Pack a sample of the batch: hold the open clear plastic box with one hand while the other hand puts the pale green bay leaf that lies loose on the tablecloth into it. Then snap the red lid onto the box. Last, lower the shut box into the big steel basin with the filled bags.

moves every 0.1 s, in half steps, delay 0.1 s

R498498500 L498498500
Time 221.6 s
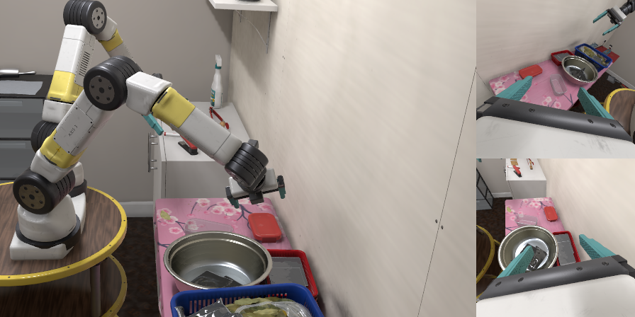C523 R527675595519567572596471502110e437595571 L460683734563551441434495425110e388588717

Re501504490
Re495506477
Re492508469
Re490508464
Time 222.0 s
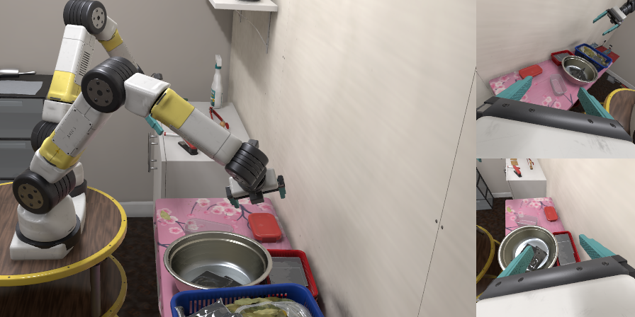C523 R527675595519567572596471502110e436596569 L460683734563551441434495425110e388588717

Re492510465
Re492512465
R498500500e493514463
Re493516463
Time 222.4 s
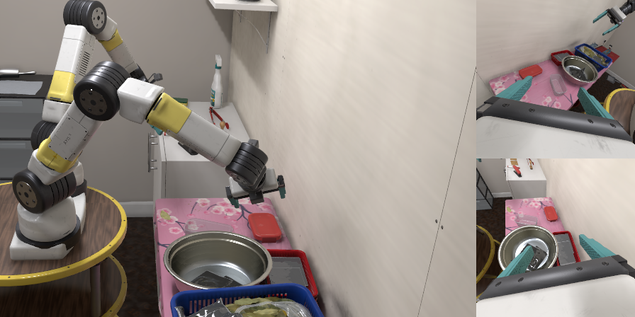C523 R527675595519567572596471502110e434597561 L460683734563551441434495425110e388588717

Re493516463
Re493518463
Re495520461
Re495522461
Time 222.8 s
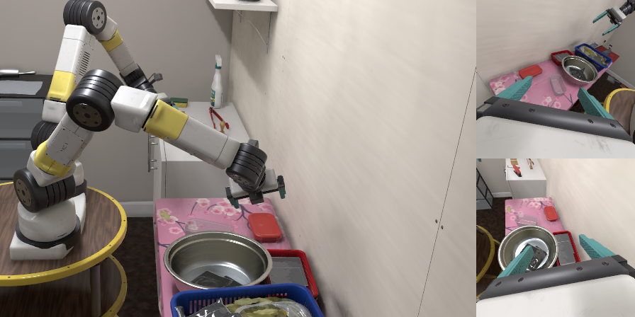C523 R527675595519567572596471502110e431600553 L460683734563551441434495425110e388588717

Re495524461
Re495528459
R495500505500502500500e494522467 L496506498502500500460
R492504515502508500500 L497520496505502505460
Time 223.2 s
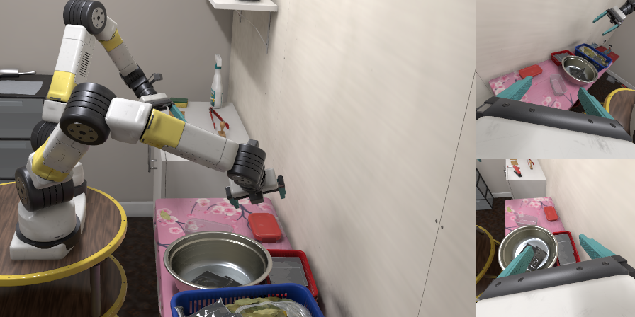C523 R527675595519567572596471502110e429605544 L460684734562551441434495425110e388588717

R487508535504516502500 L495538491513504510460
R481514556504524502500 L494562485520506515500
R477520572504532502500 L494580483524506519460
R474524577506536503500 L492588481527508522464
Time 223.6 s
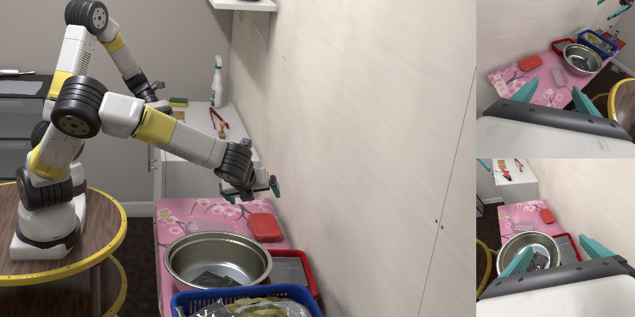C523 R525678604528566570595472487110e425602545 L459694731556563445431497427069e389588717

R472526577505536505500 L490590481529508524500
R472526577505536505500 L490590481529508524500
R472524577505538505500e489486519 L492590481529508522500
R472526575505538505500 L492590481529508522500
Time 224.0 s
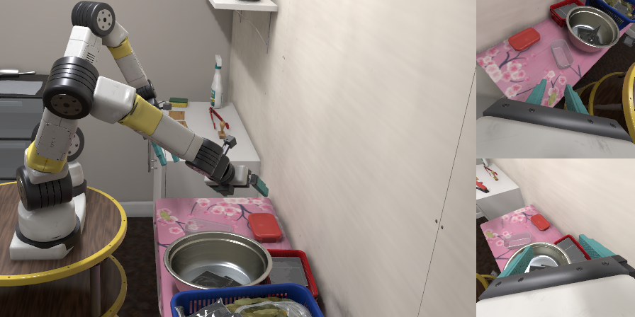C523 R519684622545564562589477460110e418594552 L458715727540581458427500431044e395588716

R472526575504536502500 L490588483529508522500
R472526575504536502500 L492584487529508524500
R472524575505536505500e552520505 L491580491529508524500
R472526573505536505500e568522521 L492578497529508522500
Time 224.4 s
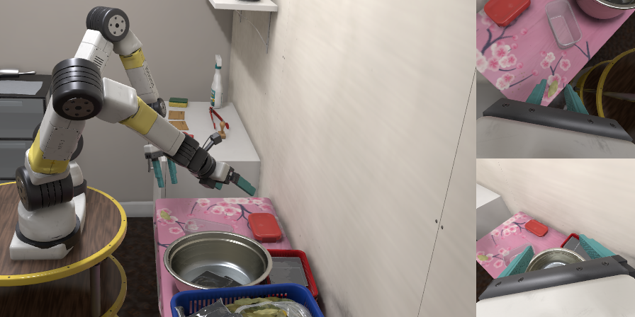C523 R513690639559564550575482436110e421595553 L456734724522594475423501437044e406592717

R470526575506538503500 L492574503527508522500
R470526575506538503500 L493568505527508522500
R465526570503536504500 L493558505524508517500
R455530567503536504500 L494540503517506512500
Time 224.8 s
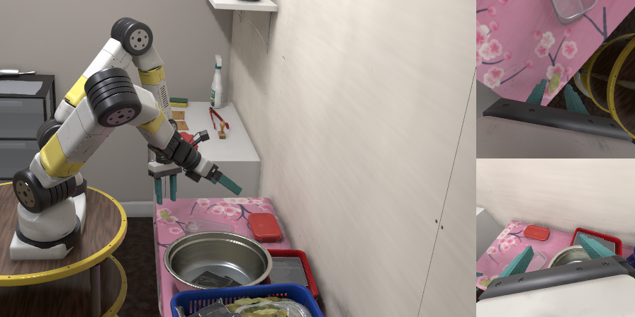C523 R508695654568564537557487419110e439601561 L455749724507599491419500441044e425599711

R443532563504536502500 L494522503511502507500
R432536556504536502500 L498508502
R421540546503536504500
R413542535505534505500
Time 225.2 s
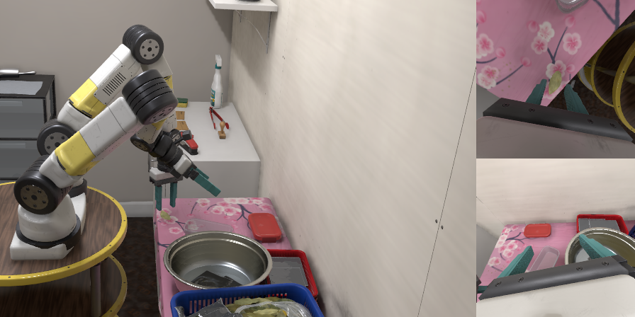C523 R493704669574566517530492405110e456607584 L455755725501600500418501443044e434603705

R410542523506532503500e537542620
R414544511504532502500e529546615
R433548503503532504500e521550602
R462554495503534504500e522552577
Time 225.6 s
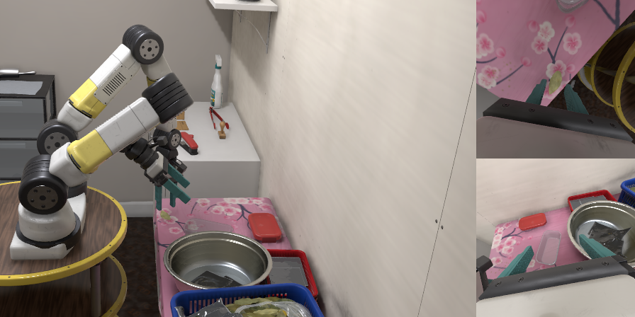C523 R475714673574567501505496400110e463615611 L455755725501600500418501443044e434603705

R491558489505534505500e524556551
R512560487505534505500e526556530
R520552486503530504500
R516538488504520502500
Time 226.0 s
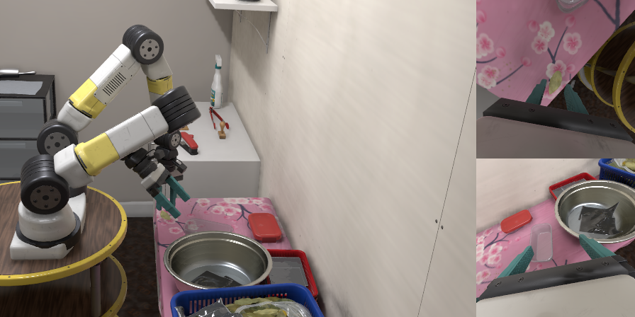C523 R474727671570570485480499402110e468627624 L455755725501600500418500443044e434603705

R509522493502512500500
R502508496
hold
R498498498
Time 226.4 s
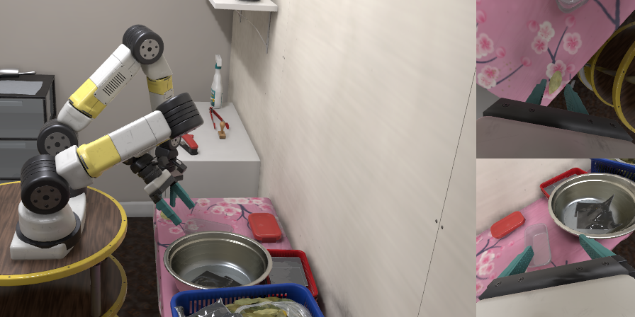C523 R476732670568570480472500404110e470632626 L455755725501600500418500443044e434603705

hold
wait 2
R498496498 L497498496
hold
hold
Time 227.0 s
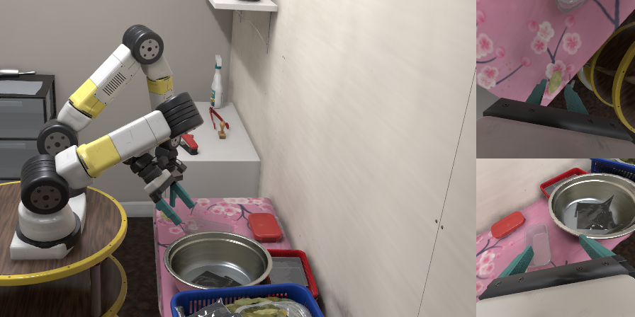C523 R476731670568570480472500404110e470632626 L454755724500600500418500443044e434603705

hold
L498504500500502500500
L498512500500506500500
L498520500500510500500
L498526500500512502500
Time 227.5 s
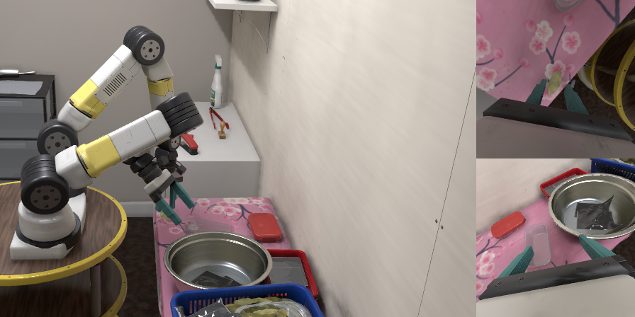C523 R476731670568570480472500404110e470632626 L454756725500600500416500445044e435604706

L498528500500510502500
L500524500500506500500
L498518500
L498512498
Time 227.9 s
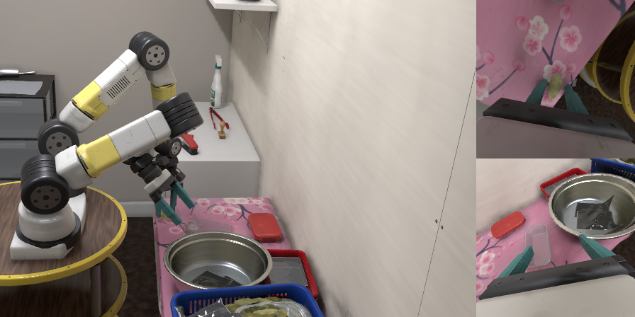C523 R476731670568570480472500404110e470632626 L454763725499600499413499452044e439609709

L498508498
L498506498
hold
R498500498 L498504498500500500497
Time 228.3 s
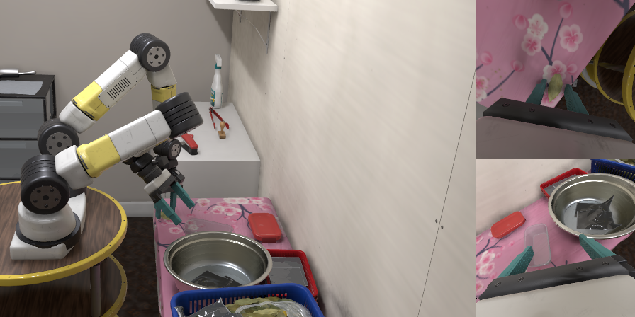C523 R476731670568570480472500404110e470632626 L454764725500600500413500451044e439610711

hold
hold
L498504498500500500497
hold
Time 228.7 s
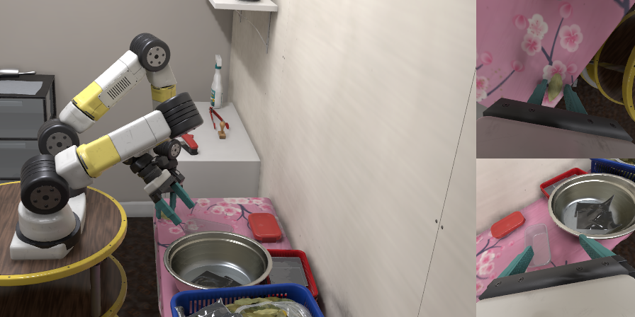C523 R476731670568570480472500404110e470632626 L454764725500600500413500452038e439610711

L498504498500500500497
hold
L498504498500500500497
hold
